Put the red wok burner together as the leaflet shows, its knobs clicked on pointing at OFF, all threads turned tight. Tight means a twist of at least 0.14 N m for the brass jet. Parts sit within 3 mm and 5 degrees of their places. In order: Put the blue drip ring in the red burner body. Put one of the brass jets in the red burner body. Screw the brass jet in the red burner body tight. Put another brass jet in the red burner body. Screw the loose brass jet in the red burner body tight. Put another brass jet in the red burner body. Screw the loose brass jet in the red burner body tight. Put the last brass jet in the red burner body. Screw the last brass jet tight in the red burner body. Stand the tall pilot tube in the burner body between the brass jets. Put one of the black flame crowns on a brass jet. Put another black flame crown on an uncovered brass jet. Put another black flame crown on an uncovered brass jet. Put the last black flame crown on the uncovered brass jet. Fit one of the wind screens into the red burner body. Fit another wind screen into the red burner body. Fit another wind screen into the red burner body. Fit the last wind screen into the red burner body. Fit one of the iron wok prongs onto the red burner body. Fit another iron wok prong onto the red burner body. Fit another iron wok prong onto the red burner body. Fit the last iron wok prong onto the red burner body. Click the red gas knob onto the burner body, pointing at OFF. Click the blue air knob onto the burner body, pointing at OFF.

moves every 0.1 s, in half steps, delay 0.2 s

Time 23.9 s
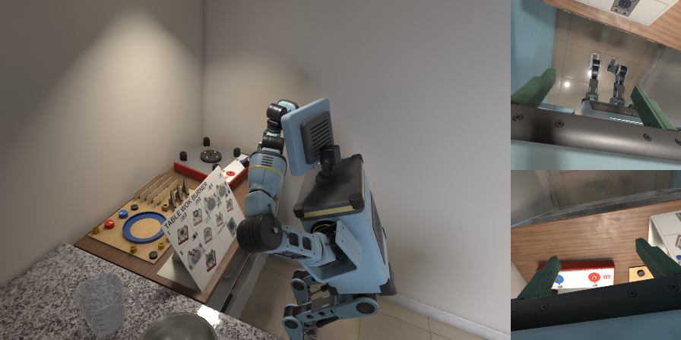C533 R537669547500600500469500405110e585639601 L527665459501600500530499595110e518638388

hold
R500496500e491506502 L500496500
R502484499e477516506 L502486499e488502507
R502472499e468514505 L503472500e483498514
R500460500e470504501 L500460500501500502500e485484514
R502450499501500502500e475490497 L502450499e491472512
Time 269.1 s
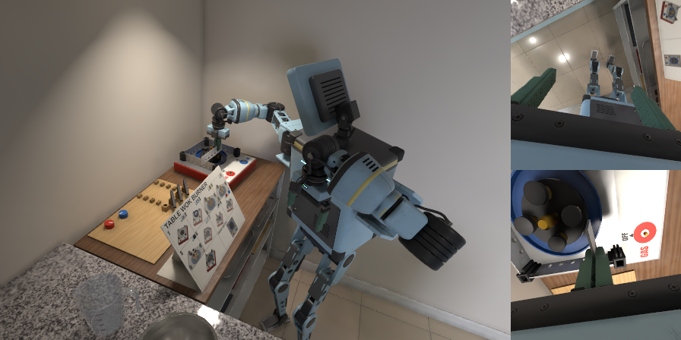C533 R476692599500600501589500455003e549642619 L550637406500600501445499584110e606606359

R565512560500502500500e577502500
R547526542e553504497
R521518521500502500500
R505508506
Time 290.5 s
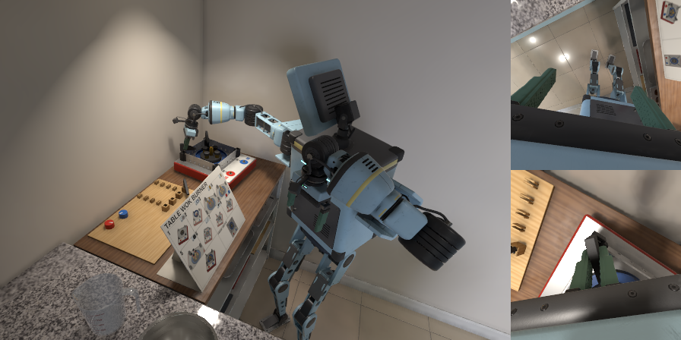C533 R425701603476597492470501595012e514644607 L550637406500600501445499584110e606606359

R500508500
hold
hold
hold
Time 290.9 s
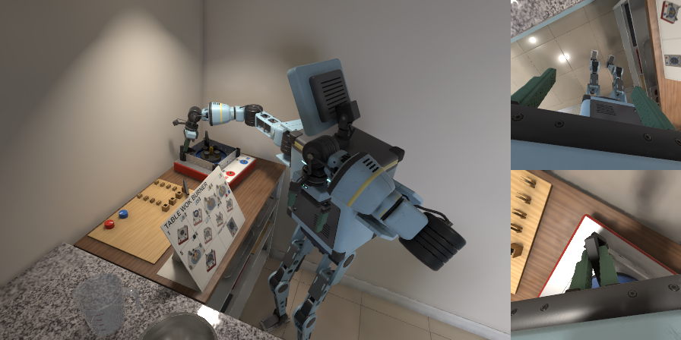C533 R425703603475596492470500595012e514644607 L550637406500600501445499584110e606606359

hold
R498500501500500500500
hold
hold
hold
R500498500
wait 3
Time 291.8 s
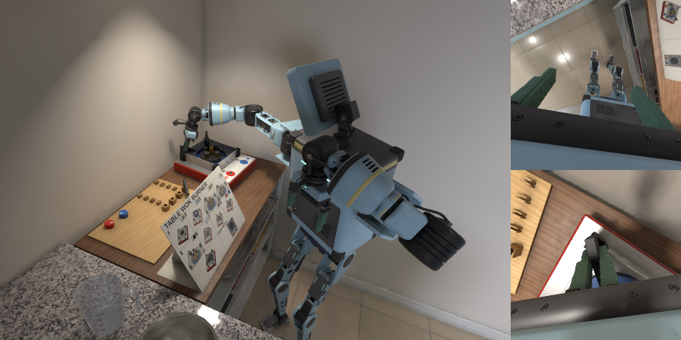C533 R425703603475597492470500595012e515644607 L550637406500600501445499584110e606606359

R500500500500500500514
hold
hold
hold
hold
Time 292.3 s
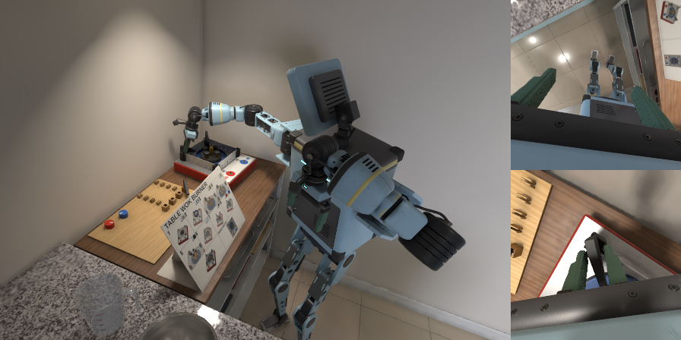C533 R425703603475597492470500595026e514644607 L550637406500600501445499584110e606606359

R500486500
R500466500
R499454498
R499452498
R503462482502484496500
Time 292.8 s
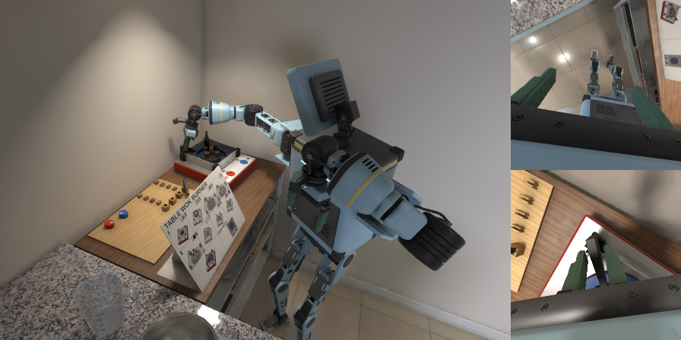C533 R425698603475597492470500595026e515643607 L550637406500600501445499584110e606606359

R509476452503460492500
R514494430505444490500
R517512425506436489500
R518522421508432491500
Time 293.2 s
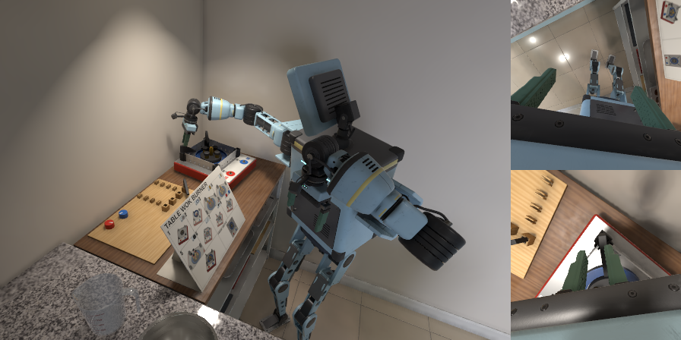C533 R426691596481597489452500588026e512643606 L550637406500600501445499584110e606606359

R517526422509432492500
R517526422510432494500
R515524423509432495500
R517524425510432496500
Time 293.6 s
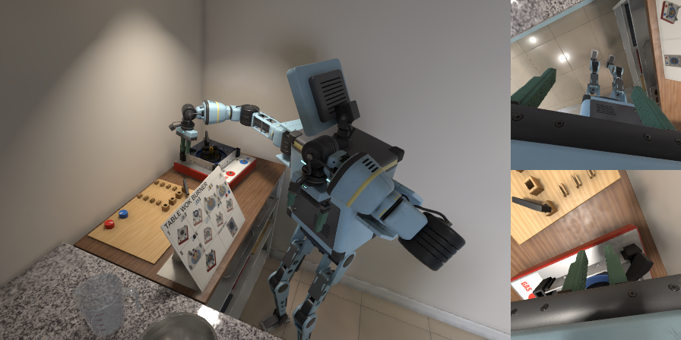C533 R429696579493599489415500553026e507643602 L550637406500600501445499584110e606606359

R517524425511432498500
R514524424511432498500
R512524426513432500500
R511532433510440502500
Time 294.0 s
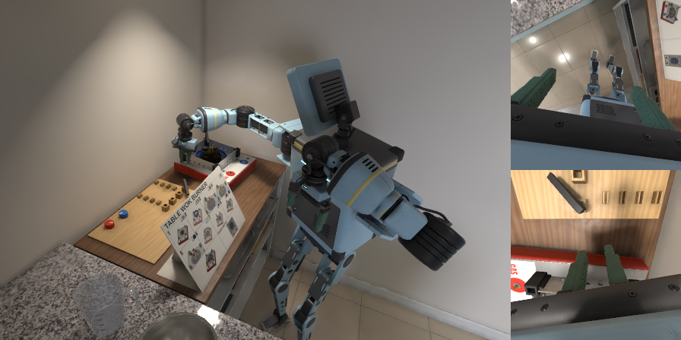C533 R433701562500600496400500503026e501644597 L550637406500600501445499584110e606606359

R508542448507452502500e479502479
R505534469504470502500
R501514489501488502500
hold
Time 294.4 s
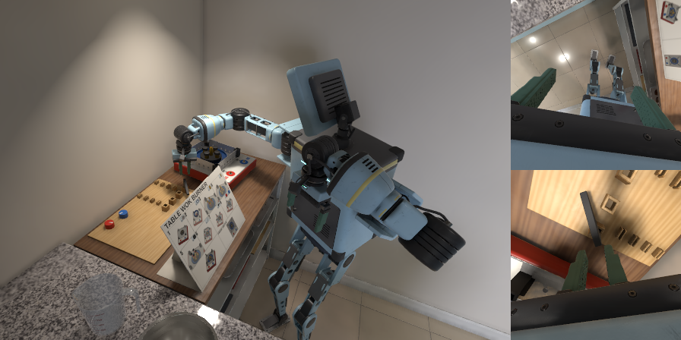C533 R435709549499600503407500462026e496645592 L550637406500600501445499584110e606606359

hold
R500504500
R500520500500502500500
R502538499
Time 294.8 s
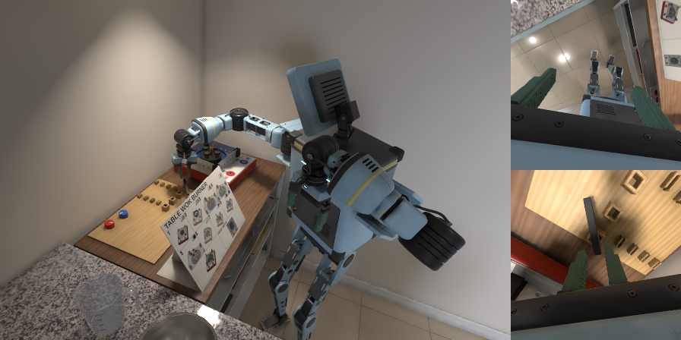C533 R435709548499600503409500460026e496645592 L550637406500600501445499584110e606606359

R502548499500502500500
R500546500
R500540500
R500530500
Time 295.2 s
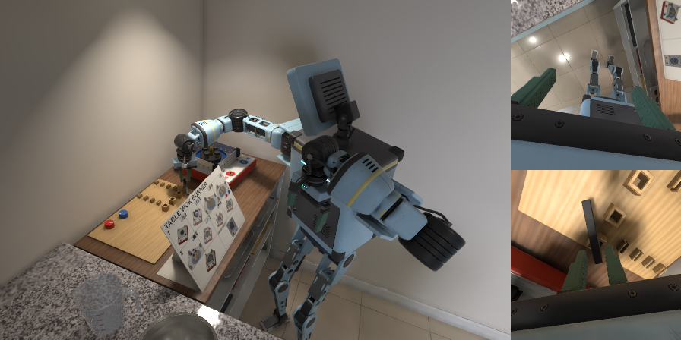C533 R435718548499600503408500461026e495647591 L550637406500600501445499584110e606606359

R500516500
hold
hold
R502500499501500502474
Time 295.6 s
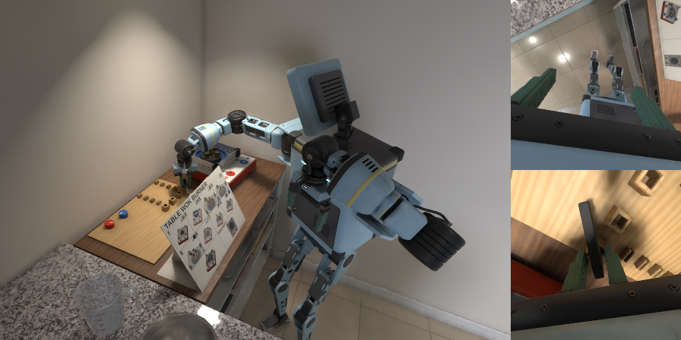C533 R435723548499600503408500461026e495648590 L550637406500600501445499584110e606606359

hold
hold
hold
R498496501
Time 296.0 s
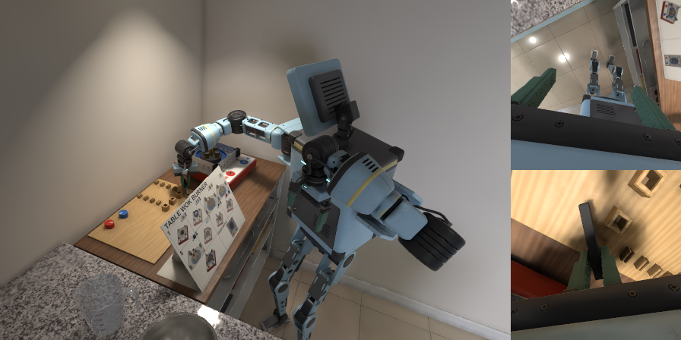C533 R435723548498600504408499461012e495648591 L550637406500600501445499584110e606606359

R498476501
R498452501
R500444500
R501444502498504501500
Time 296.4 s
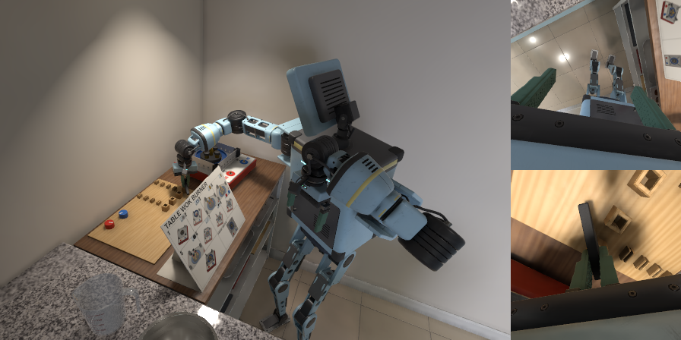C533 R435720548498600504408500461012e495647591 L550637406500600501445499584110e606606359

R507430508499518498500
R516416521499532498500
R535418544500544500500
R555434569499552498500
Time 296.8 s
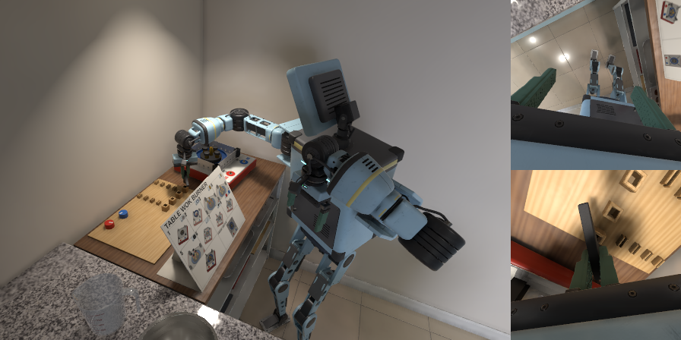C533 R436705549499600503405500470012e498644595 L550637406500600501445499584110e606606359

R569458586497554500500
R573480593497554500500
R575490596499554498500e597506557
R575490596499554498500e597510548
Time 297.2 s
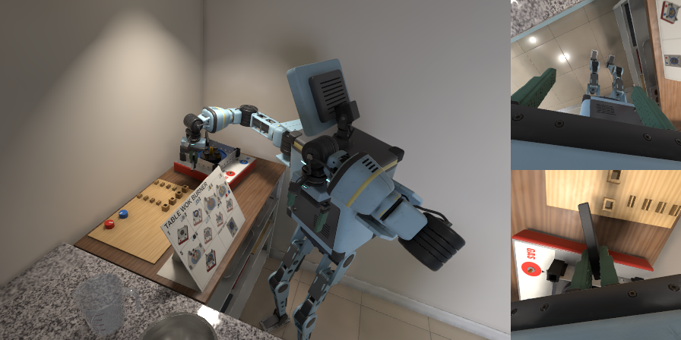C533 R449693565499600503400499508012e515643608 L550637406500600501445499584110e606606359

R576490593499554498500e598510540
R574490595499554498500e600506533
R574492595500554500500e600506524
R574490595498554501500e599504517
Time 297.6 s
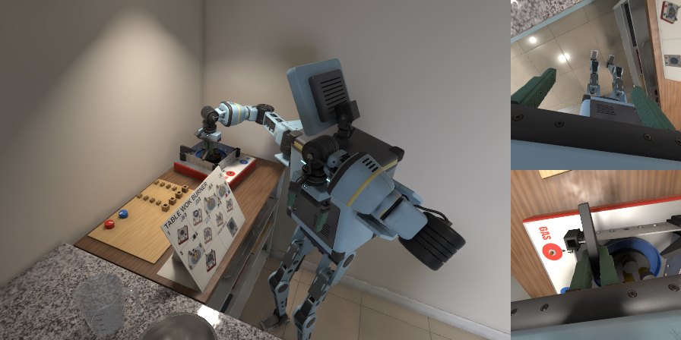C533 R465692586501600501412500548012e537645617 L550637406500600501445499584110e606606359

R574490595498554501500e596504510
R574490595500554500500e590504504
R571490592500552500500e581504499
R566494586498548501500e573504495
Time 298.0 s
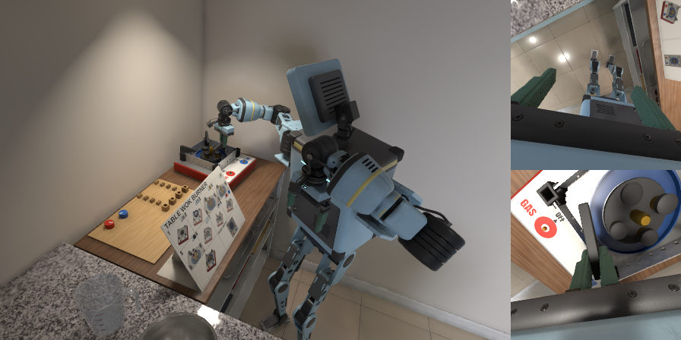C533 R482690607500600500439500579012e558646619 L550637406500600501445499584110e606606359

R553510568500538500500e556504494
R538522547500526500500e537506494
R518518524500512500500e519506497
hold
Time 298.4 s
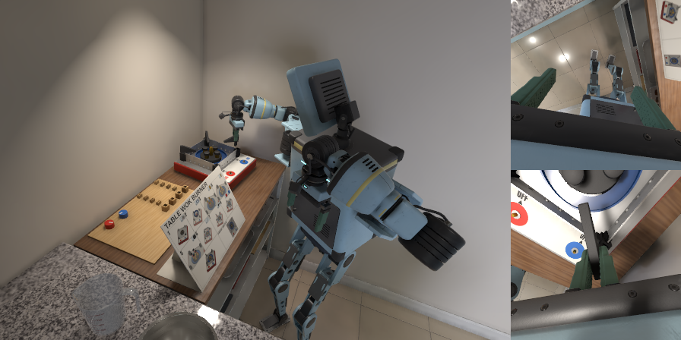C533 R495691623500600499468501595012e571647618 L550637406500600501445499584110e606606359

hold
hold
R500510497502500499500
R500522497
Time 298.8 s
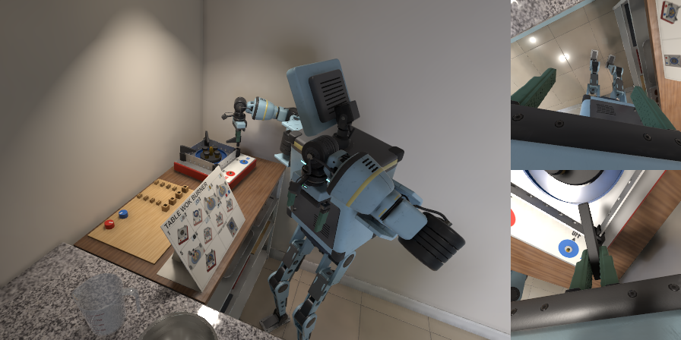C533 R497693625500600499471501596012e572647618 L550637406500600501445499584110e606606359

R499522498
R499516498
R500514500
R500514500
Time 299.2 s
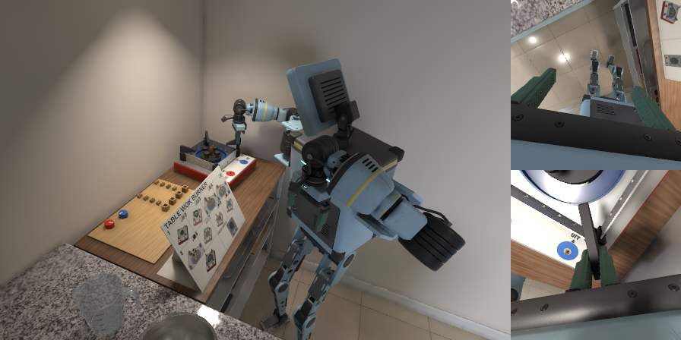C533 R496697625501600500471500596012e572648618 L550637406500600501445499584110e606606359

hold
hold
hold
R503510500
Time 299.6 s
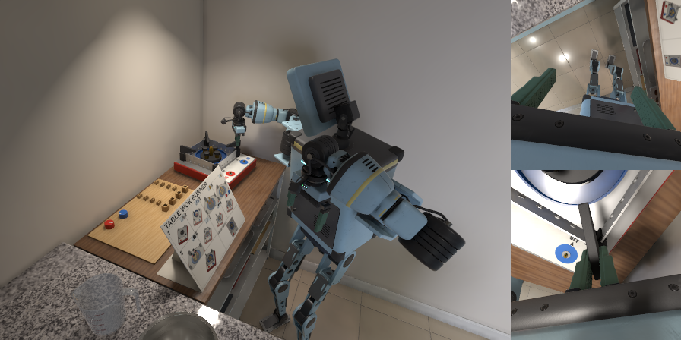C533 R496699625501600500471500596012e572648618 L550637406500600501445499584110e606606359

R503522500e500512500
R502520499
R502516499499500498500
hold
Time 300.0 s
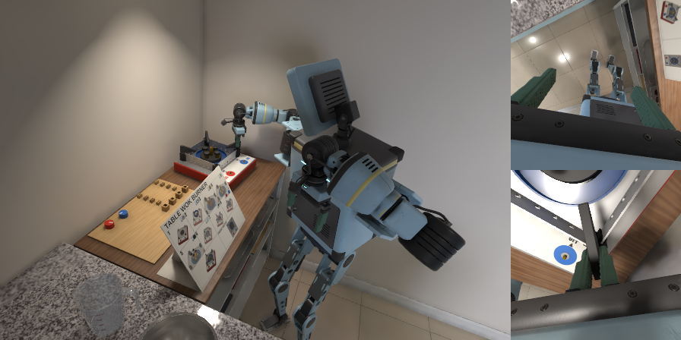C533 R497703625500600500471500596012e572650618 L550637406500600501445499584110e606605359

hold
hold
R500498500500500500500
hold
hold
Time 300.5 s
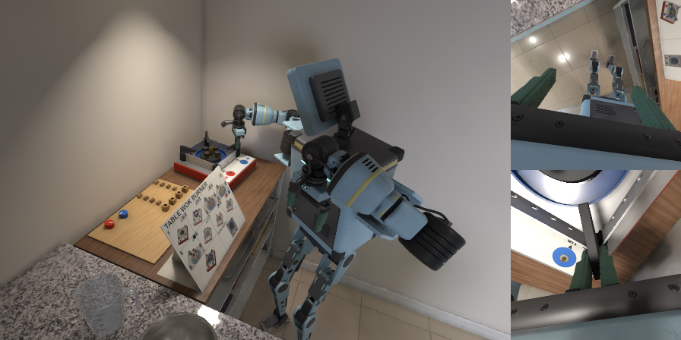C533 R497703625501600500471500596012e572650618 L550637406500600501445499584110e606605359

hold
R500500500500500500514
hold
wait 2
R500498500
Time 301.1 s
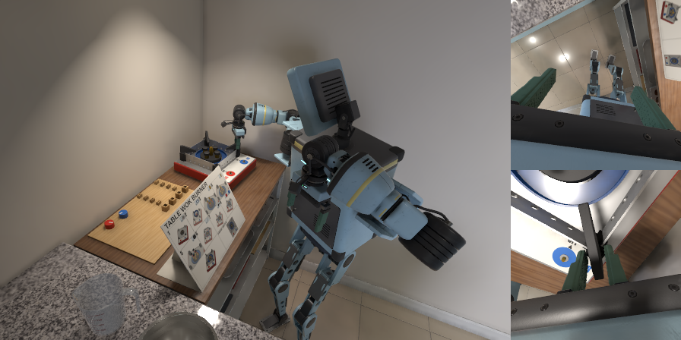C533 R496703625501600500471500596026e572650618 L550637406500600501445499584110e606605359

R500478500
R502450499
R502436499e498484501
R500434497e493486501
R488448474499498498500e484474503
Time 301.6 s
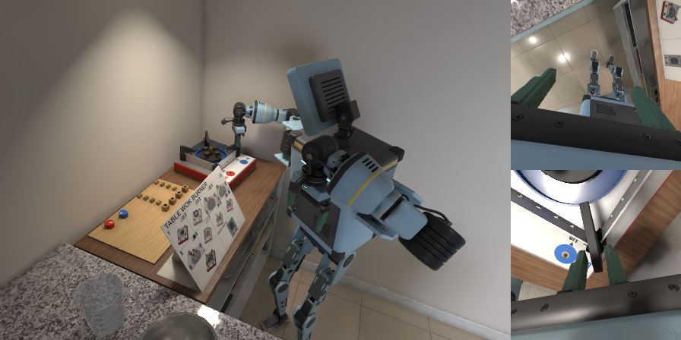C533 R497696625501600500471500596026e572647618 L550637406500600501445499584110e606605359

R475470440500496497500e473458505
R462494411502496496500e457470505
R455512393502496496500e440490504
R453522387500494497500e428500502
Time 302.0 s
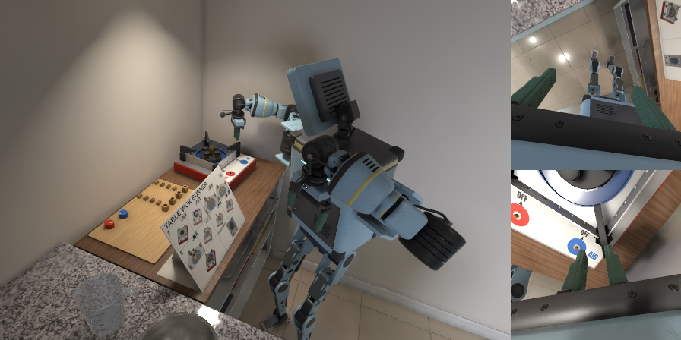C533 R493687616502600501469500595026e566641619 L550637406500600501445499584110e606605359

R454522389500494497500e419500498
R454522389500496497500e408500495
R454522389499496496500e402502487
R453522390500494497500e397504478
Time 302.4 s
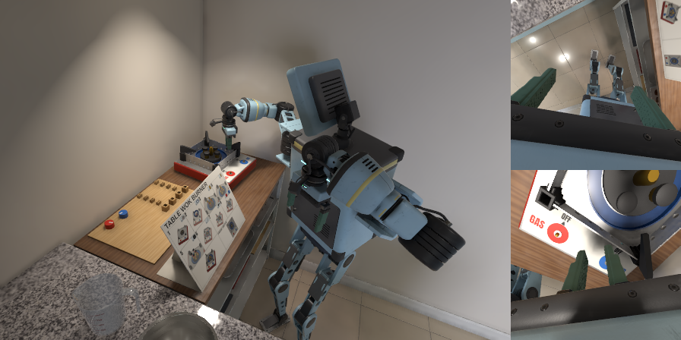C533 R483691592505600502465500594026e548641619 L550637406500600501445499584110e606605359

R454524389502494496500e392506470
R453520387500496497500e388506459
R454522389500496497500e392508451
R453522390500494497500
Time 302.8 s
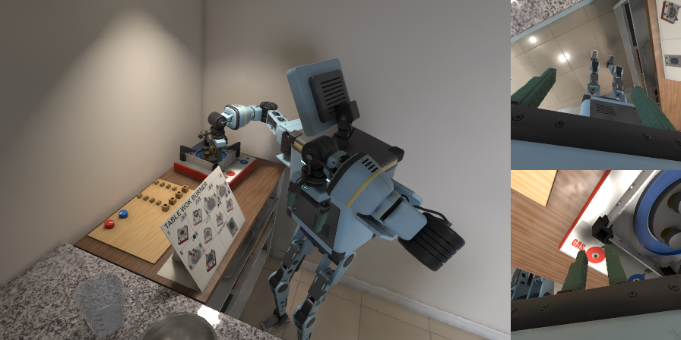C533 R472696567508600503462500592026e524642612 L550637406500600501445499584110e607605359

R454524389502494496500
R453518387502494499500
R454520389502494499500
R455522393502496496500
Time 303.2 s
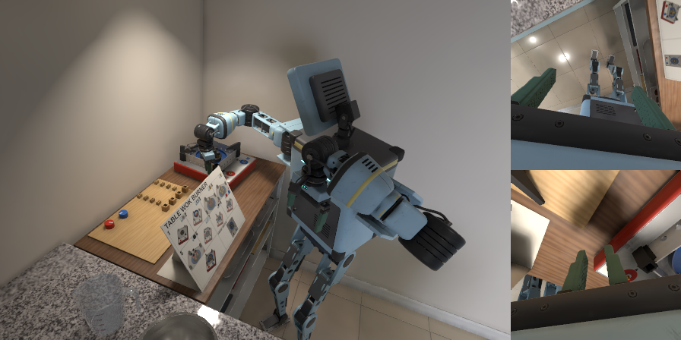C533 R461701543511599505458500591026e501644597 L550637406500600501445499584110e606605359

R458522399502496496500
R465530417
R476538442500496500500
R488530471
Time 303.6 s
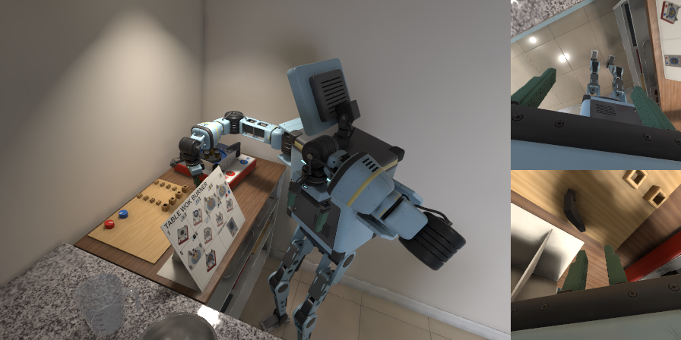C533 R452706520513599507455500589026e486648578 L550637406500600501445499584110e606605359

Re495496491
hold
hold
R500502500
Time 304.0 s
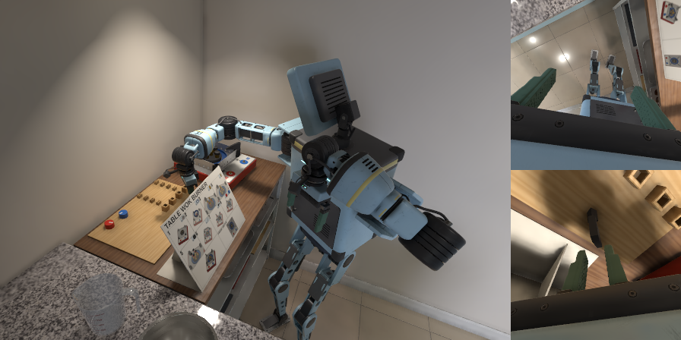C533 R449711514513599507454500589026e484648574 L550637406500600501445499584110e606605359

hold
hold
hold
hold
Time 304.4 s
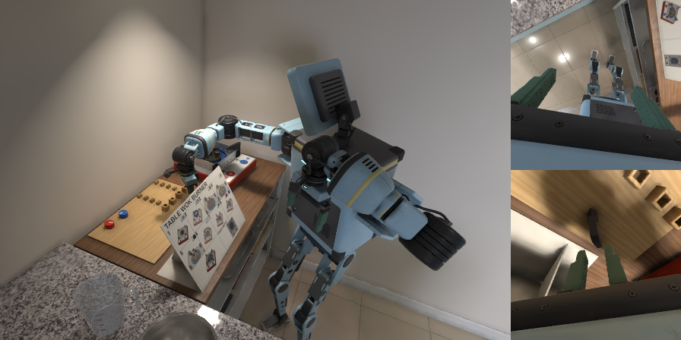C533 R449711514513599507454500589026e484649574 L550637406500600501445499584110e606605359

R498522501500502500500
R498542504
R498550504
R498546501500502503500
R500540500
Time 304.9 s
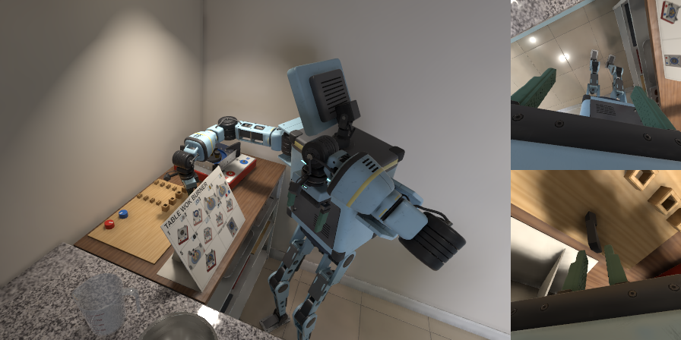C533 R449718515513599507455500589026e484651574 L550637406500600501445499584110e606605359

R500530500
R500516500
R500506500
hold
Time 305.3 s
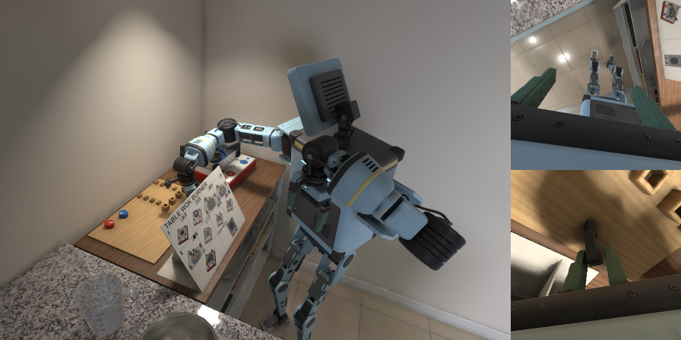C533 R449725515512599507455499590026e484653573 L550637406500600501445499584110e606605359

hold
hold
hold
R501498502
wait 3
R500500500500500500474
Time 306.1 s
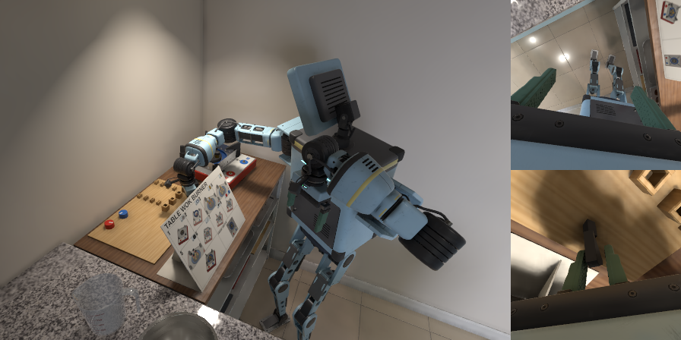C533 R449724515512599507455499590026e484653573 L550637406500600501445499584110e606605359

hold
hold
R500500500
R500486500
